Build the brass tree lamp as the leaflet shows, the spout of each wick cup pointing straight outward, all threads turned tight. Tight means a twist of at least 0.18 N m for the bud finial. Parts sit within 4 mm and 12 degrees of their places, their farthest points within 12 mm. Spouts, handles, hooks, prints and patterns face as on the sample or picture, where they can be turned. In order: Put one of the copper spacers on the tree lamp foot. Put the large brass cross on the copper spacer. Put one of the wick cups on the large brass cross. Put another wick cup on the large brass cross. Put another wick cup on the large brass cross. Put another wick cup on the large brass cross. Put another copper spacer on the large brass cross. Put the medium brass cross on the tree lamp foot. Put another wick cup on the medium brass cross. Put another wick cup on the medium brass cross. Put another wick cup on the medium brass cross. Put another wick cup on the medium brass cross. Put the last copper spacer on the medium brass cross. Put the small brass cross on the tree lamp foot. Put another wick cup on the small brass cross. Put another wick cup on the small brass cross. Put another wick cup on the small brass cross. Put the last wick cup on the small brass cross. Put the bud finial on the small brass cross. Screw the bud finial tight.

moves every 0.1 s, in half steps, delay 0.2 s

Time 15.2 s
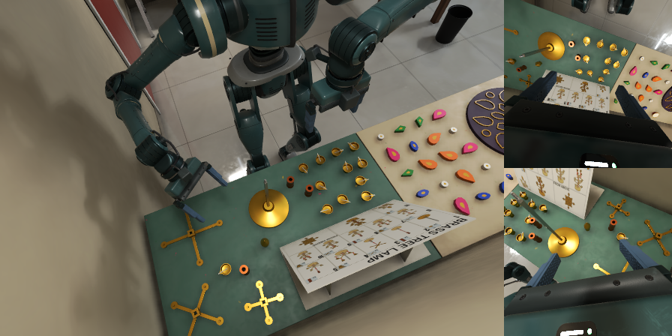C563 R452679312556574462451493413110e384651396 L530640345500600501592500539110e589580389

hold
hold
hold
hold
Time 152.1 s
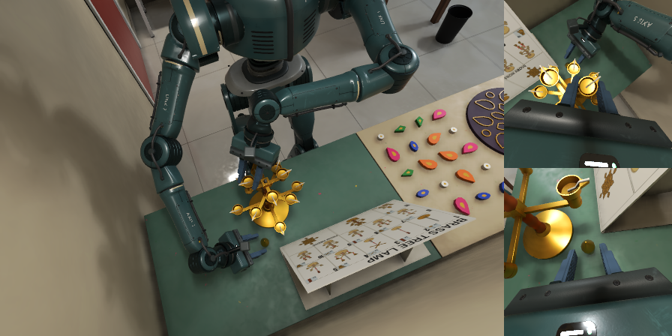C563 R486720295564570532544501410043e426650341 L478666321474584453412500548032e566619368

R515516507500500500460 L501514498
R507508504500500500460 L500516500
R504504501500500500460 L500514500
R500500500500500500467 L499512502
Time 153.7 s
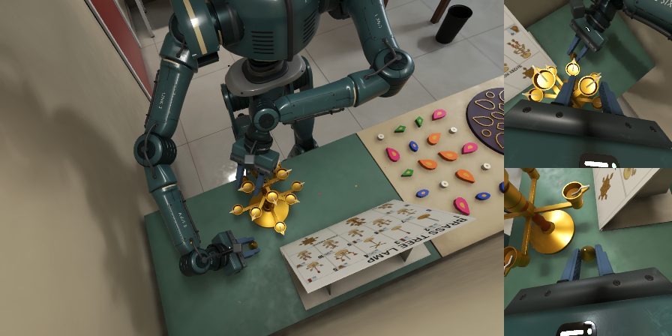C563 R479708292564570532544501410027e420644340 L478669321473584452412500548044e566621368

R501388515500492500500 L566454531505488497500
R507388517500492500500 L586464531508484496500
R509388518502490501500 L597476533510480497500
R509390518502490501500e485456495 L602492530512478496500
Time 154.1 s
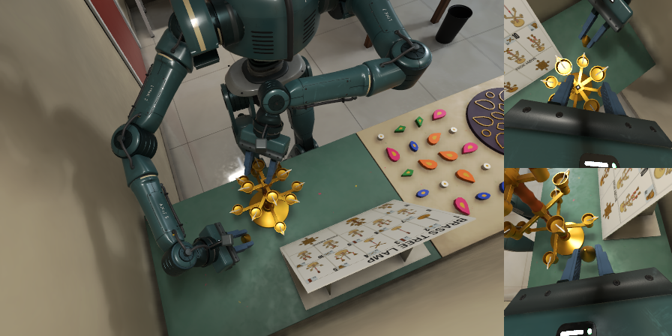C563 R478685294562570535550500413027e411635341 L491661327478586453409500542050e576616370

R510390520501490498500e487456496 L604504531512478496500
R511394531501486498500 L602516530512478496500
R517400544500482500500 L601524532512478496500
R527428564500474500500 L599534532513478498500
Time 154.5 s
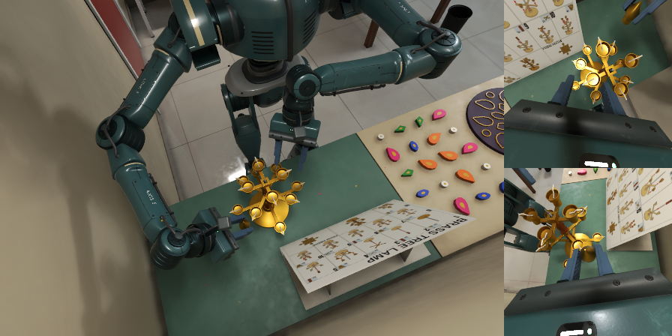C563 R480663299559570541556500417027e408626340 L511660333488590457404500527050e591616376

R536458582501468498500 L593538530511480498500e562508542
R541492592503464499500e508506496 L578536524510482497500
R537514589502466501500e513508494 L562530517507486498500
R530522574500472500500e510508497 L544522513506490500500
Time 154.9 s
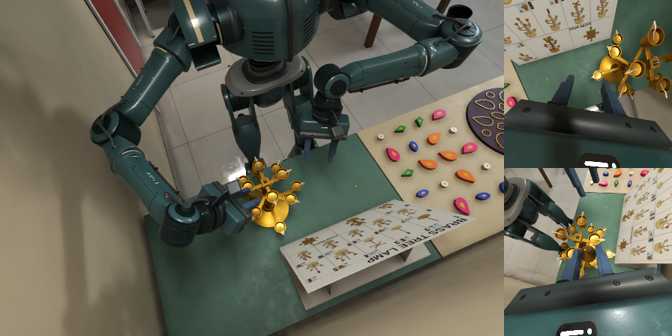C563 R487653314549570552573500431027e408625340 L530668339495593463401500513050e605618384

R522522554500480500500 L530518510504492499500
R514516532501488498500
R509514518501494498500 L504502501
R503512510500496500500
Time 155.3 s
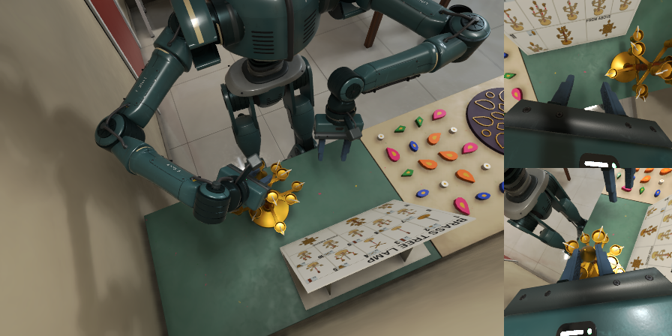C563 R492657326540570559582500443027e410627339 L537671341497594466400499507050e609619388

R503508505
R502506501
hold
hold
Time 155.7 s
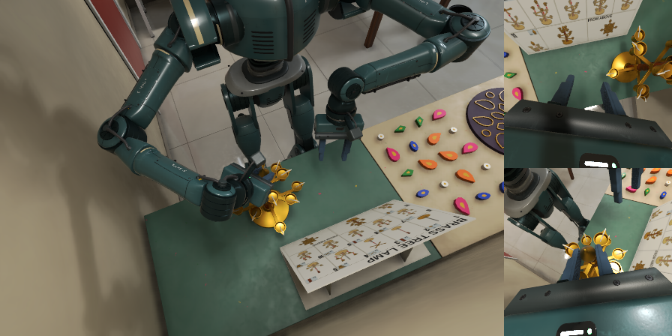C563 R493659328539570560584500445027e411628339 L537671341497594466400500507050e609619388

hold
R500506500
R500514500
R500518500
R500518500
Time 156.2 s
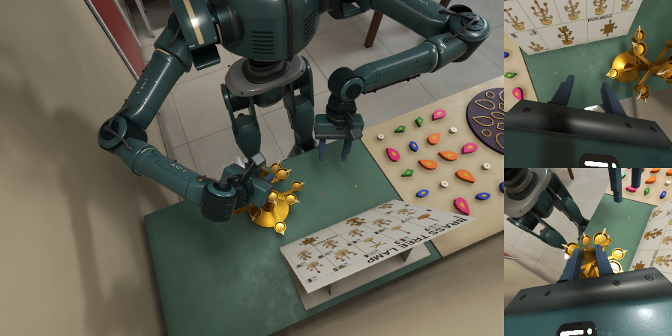C563 R493660328539570560583500445027e411628339 L537671341497594466400500507050e609619388

R499516502
R499512502
R500508500
hold
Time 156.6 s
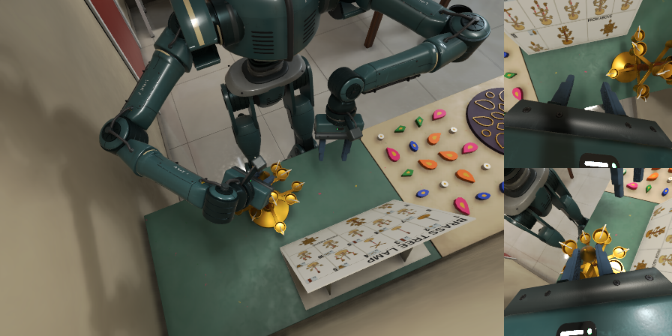C563 R493664328539570560583500445027e411629339 L537671341497594466400500507050e609619388

R500502500
hold
hold
R500502500500500500512
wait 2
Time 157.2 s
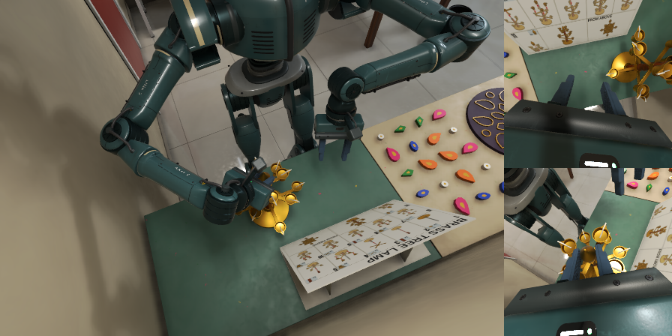C563 R493665328539570560583500445027e411630339 L537671341497594466400500507050e609619388

hold
hold
hold
R500500500495502503500
R500502500486502510500
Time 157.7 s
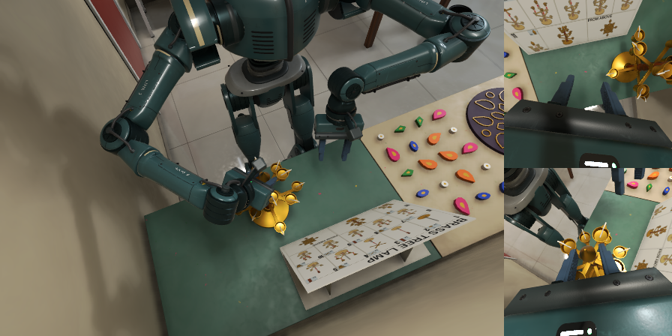C563 R493665328539570560583500445039e411630339 L537671341497594466400500507050e609619388

R498502499475500517500
R499502497470500519500
R499502497468500521500
R499502497467500523500
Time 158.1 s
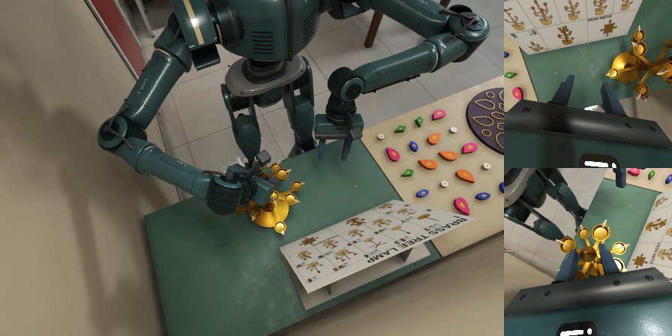C563 R493665328532582548583500444039e410627339 L537671341497594466400500507050e609619388

R499502497467500523500
R499500497468500521500
R499500497468500521500
R499500497467500523500
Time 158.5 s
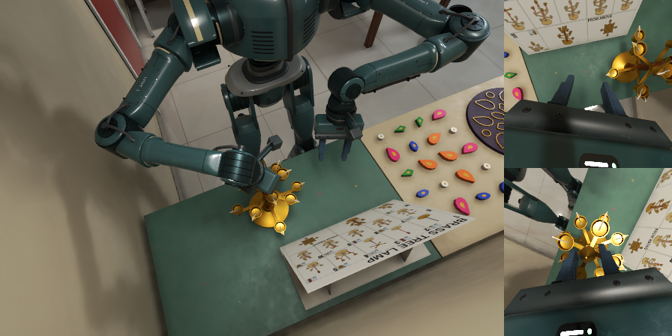C563 R492666327518595527583500444039e412623337 L537671341497594466400500507050e609619388

R499498497468500521500
R499498497473500518500
R499498497481488513500
R498500499489466507500e508486494
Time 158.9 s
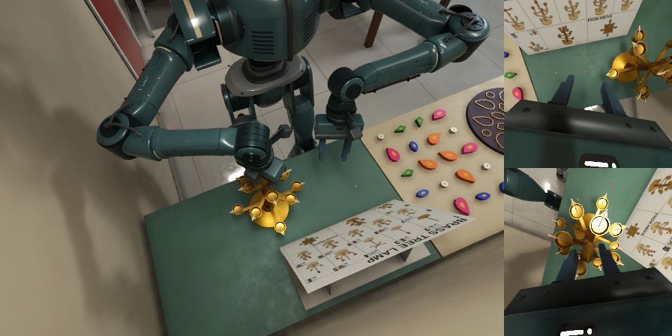C563 R492666327503600505583500444039e416621335 L537671341497594466400500507050e609619388

R498500499497440501500
R500500500500420500500
R500500500500418500500
R500500500500430500500
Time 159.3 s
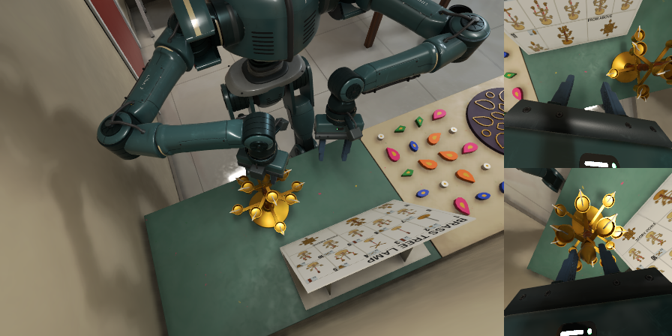C563 R492666326500600501598500479039e417619334 L537671341497594466400500507050e609619388

R500500500500454500461
R500500500500478500500
R500500500500492500500
hold
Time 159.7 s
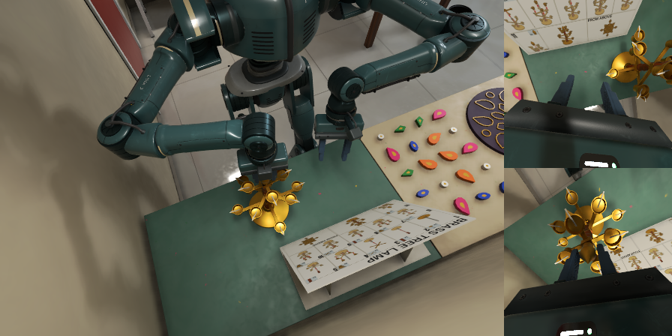C563 R492666327500600501599500514027e417619334 L537671341497594466400500507050e609619388

hold
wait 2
R500500500500526500500
R500500500500554500500
R500502500500580500500
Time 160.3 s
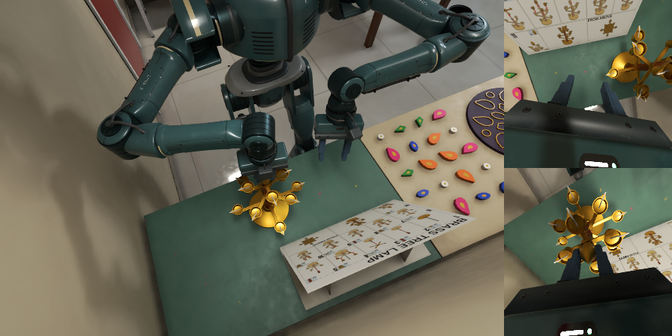C563 R492666327500600501599500514027e417619334 L537671341497594466400500507050e609619388

R500502500500596500500
R500502500500604500500
R500502500500606500500
R500502500500606500500e500496500
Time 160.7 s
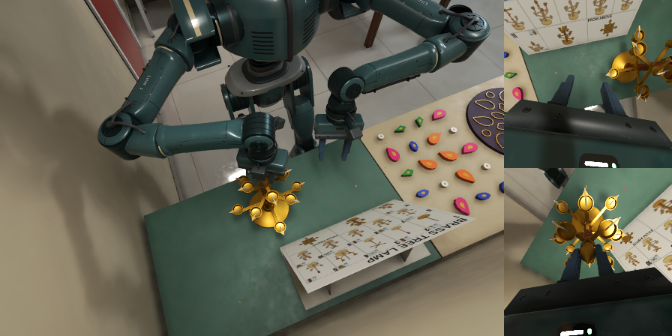C563 R492666327500600501590500456027e417620334 L537671341497594466400500507050e609619388

R500502500500608500500
R500502500500606500500
R500502500500606500500
R500502500500606500500
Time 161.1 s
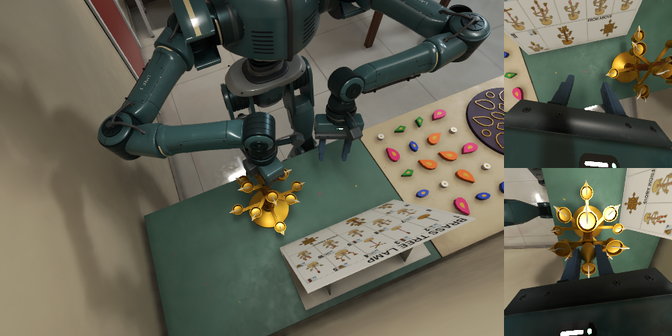C563 R492666326500600501535501406027e417620334 L537671341497594466400500507050e609619388

R500502500500606500500
R500502500500608500500
R500502500500606500500
R500502500500606500500e498494499
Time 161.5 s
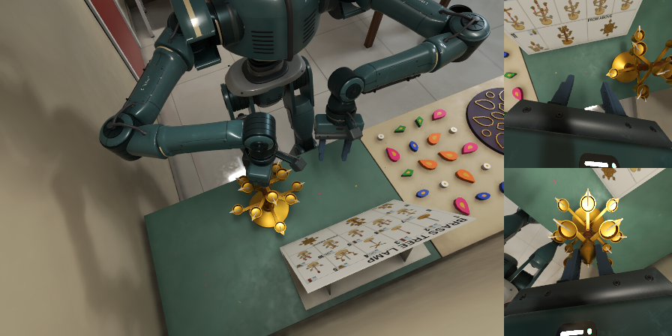C563 R492666326500600501461501408027e418621334 L537671341497594466400500507050e609619388

R500502500500606500500
R500502500500608500500
R499502502500606500500
R499502502500606500500
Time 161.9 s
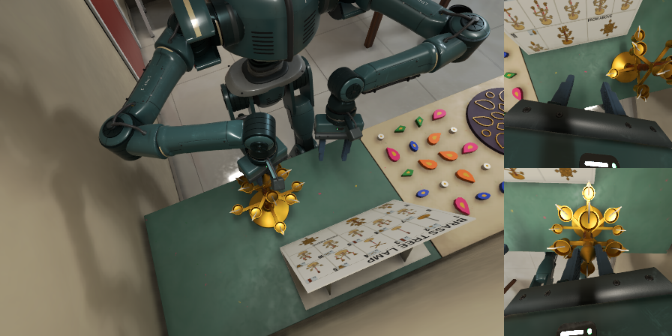C563 R492666326500600501408500460027e418620334 L537671341497594466400500507050e609619388

R499502502500606500500
R500502500500606500500
R500502500500606500500
R500502500500606500500
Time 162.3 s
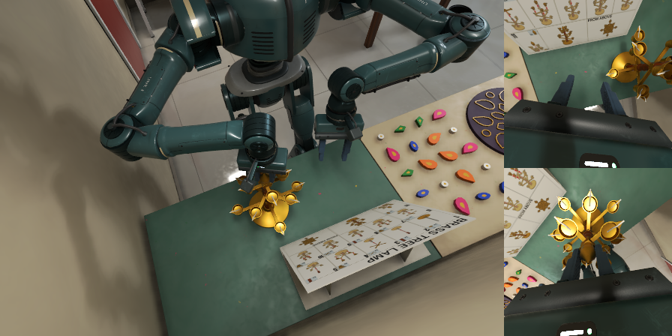C563 R492666326500600501406500534027e418621334 L537671341497594466400500507050e609619388

R500502500500604500500
R500502500500588500500
R500502500500568500512
R500502500500538500500
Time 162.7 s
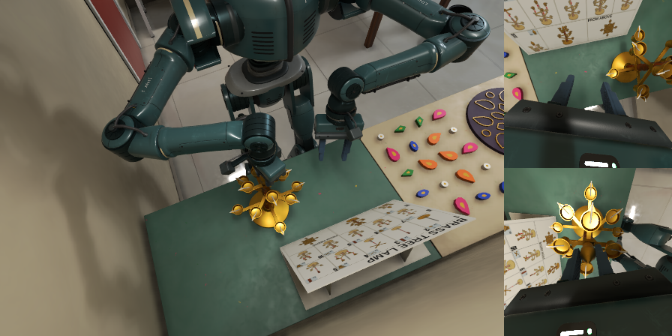C563 R492666326500600501453499588027e418622334 L537671341497594466400500507050e609619388

hold
R502498501500502500500
R502498501500496500500
R500498500500472500500e498488499
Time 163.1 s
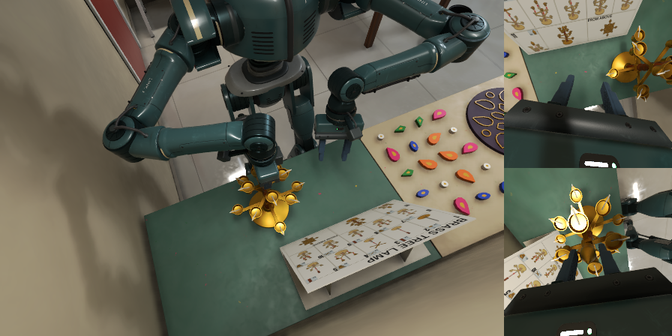C563 R492666326500600501475499597039e418623334 L537671341497594466400500507050e609619388

R498500499500444500500
R498500499500418500500
R500500500500400500500
R500500500500390500500
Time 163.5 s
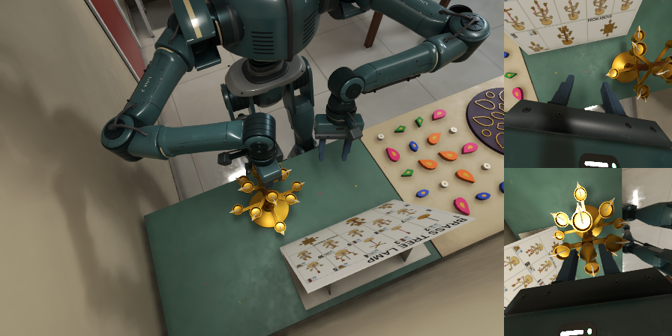C563 R492666326500600501450499587039e418621334 L537671341497594466400500507050e609619388

R500500500500388500500
R500500500500388500500
R500500500500386500500
R500500500500386500500
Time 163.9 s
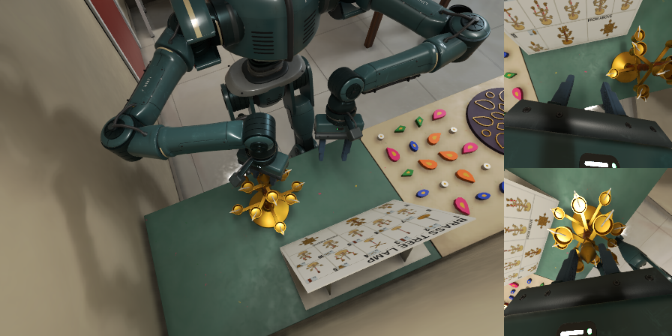C563 R492666326500600501404499527039e418621334 L537671341497594466400500507050e609619388

R500500500500386500500
R500500500500388500500
R500500500500388500500
R500500500500388500500e498490499
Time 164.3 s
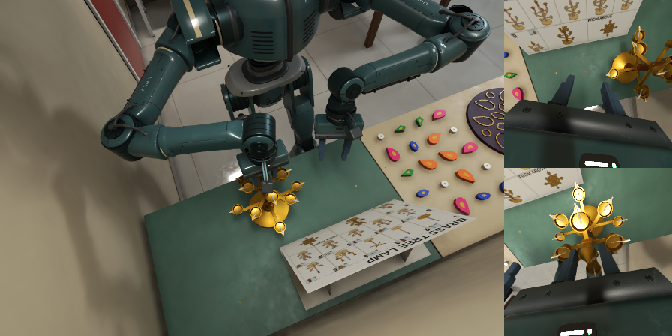C563 R492666326500600501414500449039e418621334 L537671341497594466400500507050e609619388

R500500500500388500500
R500500500501388498500
R500500500501386498500
R500500500500386500500
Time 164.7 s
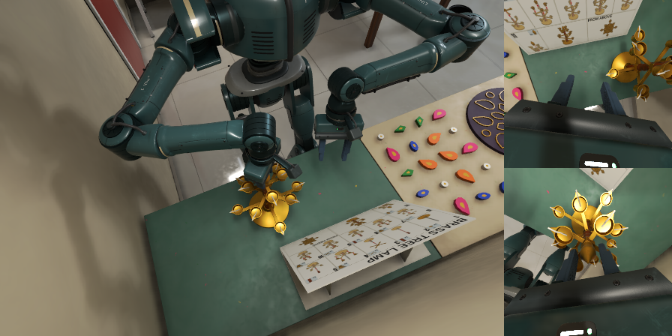C563 R492666326500600501476501403039e417620334 L537671341497594466400500507050e609619388

R500500500500388500500
R500500500500388500500
R500500500500388500500
R500500500500388500500
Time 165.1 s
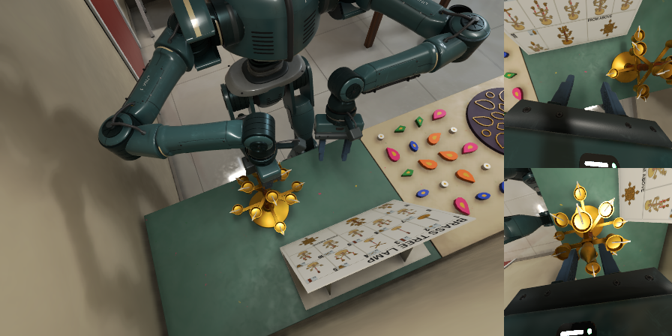C563 R492666327500600501553501416039e417620334 L537671341497594466400500507050e609619388

R500500500500386500500
R500500500500386500500e500494500
R500500500500388500500
R500500500500388500500
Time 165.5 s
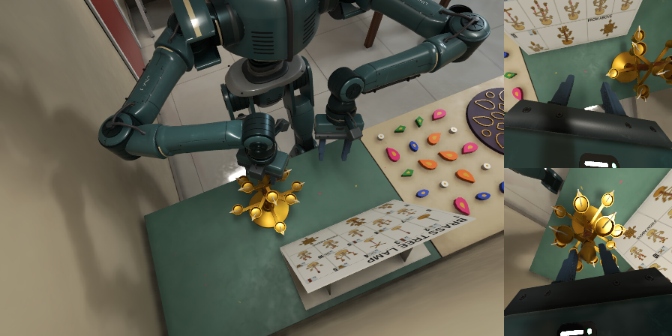C563 R492666327500600501598500480039e417620334 L537671341497594466400500507050e609619388

R500500500500388500500
R500500500500386500500
R500500500500390500500
R500500500500408500500
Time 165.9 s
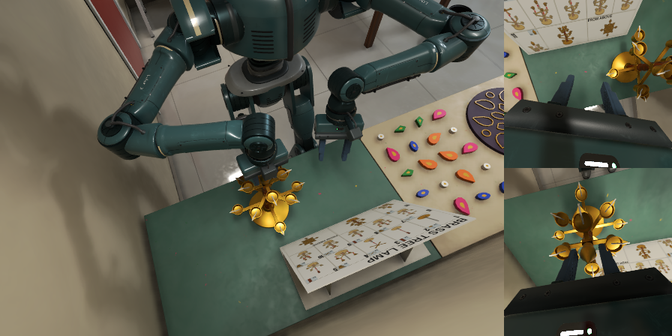C563 R492666327500600501583499556039e417619334 L537671341497594466400500507050e609619388

R500500500500430500461
R500500500500460500500
R500500500500484500500
R500500500500496500500
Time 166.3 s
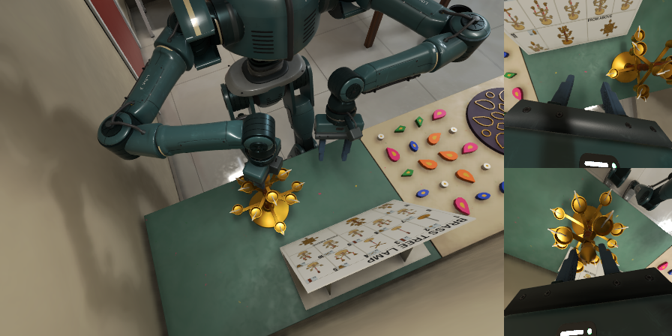C563 R492666327500600501536499593032e417619334 L537671341497594466400500507050e609619388

hold
hold
hold
hold
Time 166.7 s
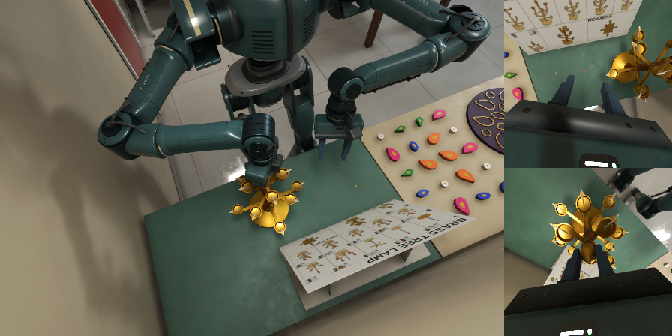C563 R492666327500600501533499594027e417619334 L537671341497594466400500507050e609619388

R500500500500528500500
R500500500500558500500e503494499
R500500500500586500500
R500502500500602500500 L500500500
R500502500500612500500
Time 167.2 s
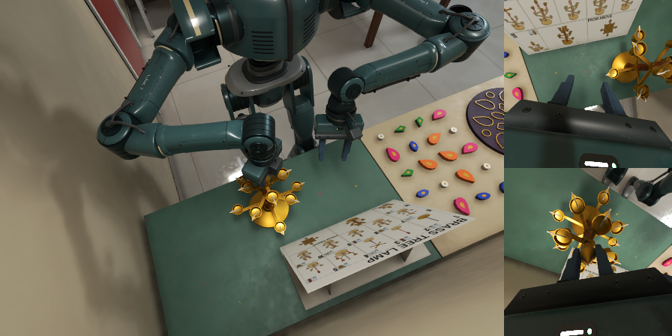C563 R492666327500600501564499577027e417619334 L537671341497594466400500507050e609619388

R500502500500614500500
R500502500500612500500
R500500500500612500500
R500502500500614500500e500496500
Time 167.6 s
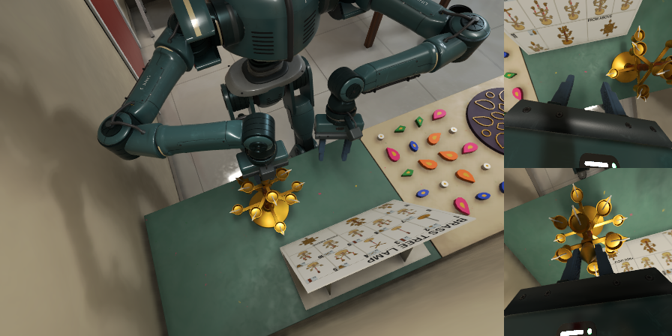C563 R492666327500600501600499508027e417620334 L537671341497594466400500507050e609619388

R500502500500614500500
R500502500500614500500
R500502500500614500500
R500502500500614500500
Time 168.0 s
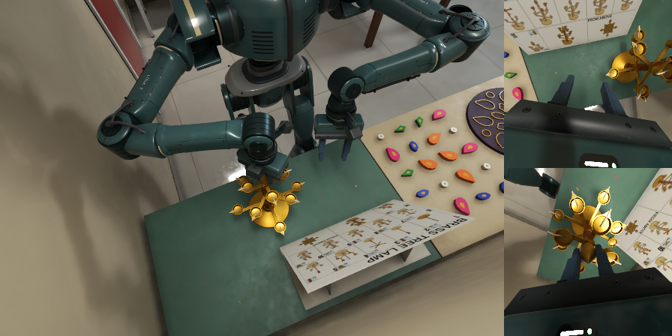C563 R492666327500600501575500434027e417619334 L537671341497594466400500507050e609619388

R500500500500614500500
R500502500500614500500
R500502500500614500500
R500500500500614500500e500500500
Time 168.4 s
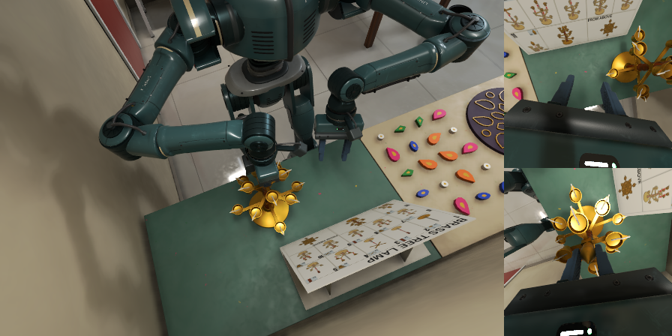C563 R492666326500600501504501400027e417621334 L537671341497594466400500507050e609619388

R500500500500614500500
R500500500500614500500
R500502500500614500500
R500502500500614500500e498496499
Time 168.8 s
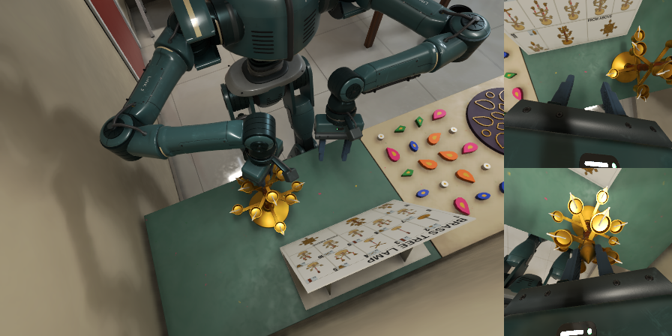C563 R492666326500600501430500428027e418621334 L537671341497594466400500507050e609619388

R500502500500612500500
R500502500500614500500
R500500500500614500500
R500502500500614500500
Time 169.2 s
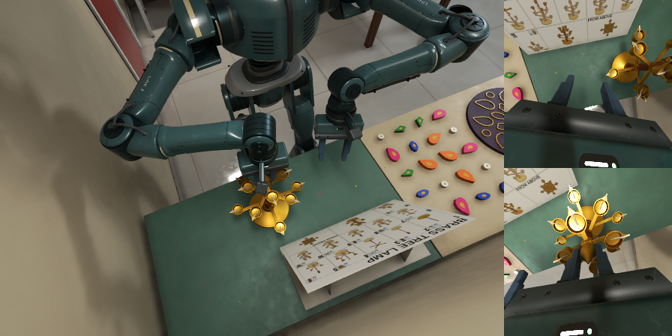C563 R492666326500600501400500501027e418621334 L537671341497594466400500507050e609619388

R500502500500614500500
R500502500500614500500
R500502500500610500500
R500502500500594500500
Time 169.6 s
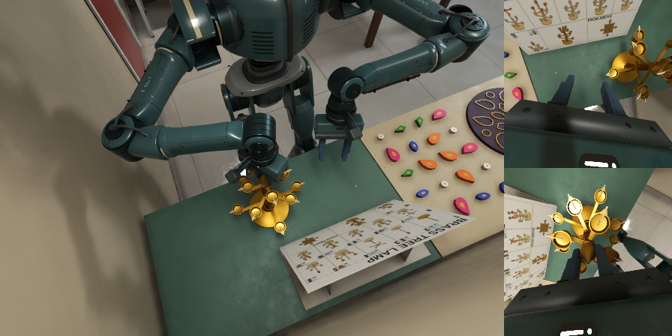C563 R492666326500600501432499573027e418622334 L537671341497594466400500507050e609619388

R500502500500572500512
R500500500500540500500
hold
R500500500500502500500
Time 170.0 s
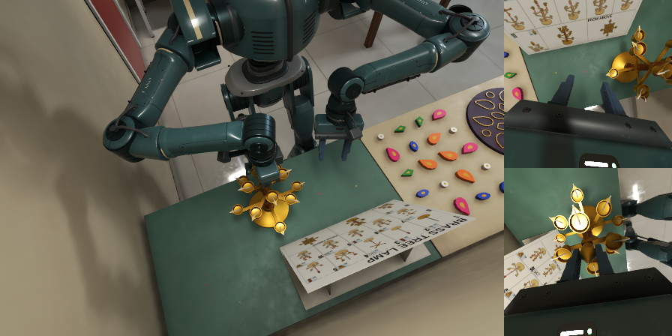C563 R492666326500600501477499597036e418623334 L537671341497594466400500507050e609619388

R500500500500496500500
R500500500500474500500e498490499
R500500500500446500500
R500498500500418500500
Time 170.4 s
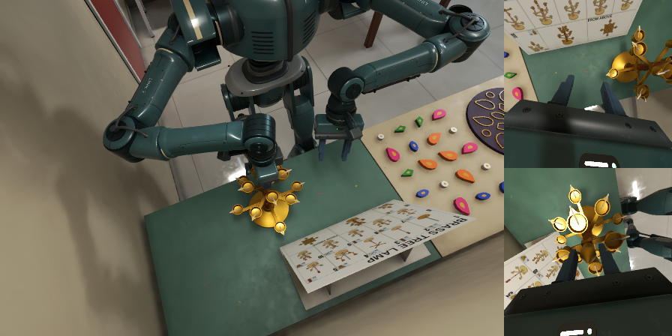C563 R492666327500600501471498596039e418622334 L537671341497594466400500507050e609619388

R500498500500398500500
R500500500500390500500
R500500500500388500500
R500500500500388500500
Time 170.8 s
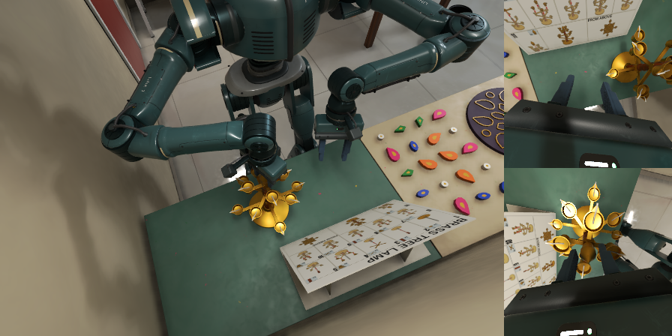C563 R492666326500600501418499557039e418622334 L537671341497594466400500507050e609619388

R500500500500388500500
R500500500500388500500
R500500500500388500500
R500500500500388500500
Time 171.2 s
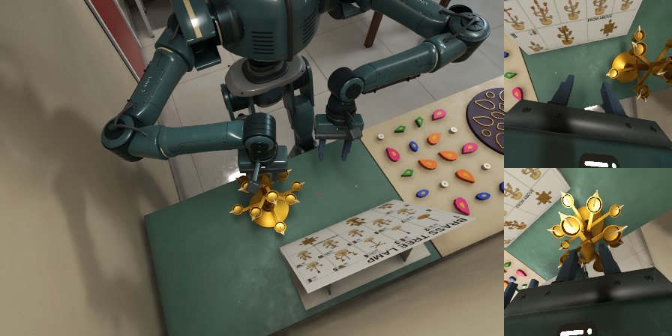C563 R492666326499600501402500482039e418621334 L537671341497594466400500507050e609619388

R500500500500388500500e496494501
R500500500500388500500
R500500500500388500500
R500500500501388498500
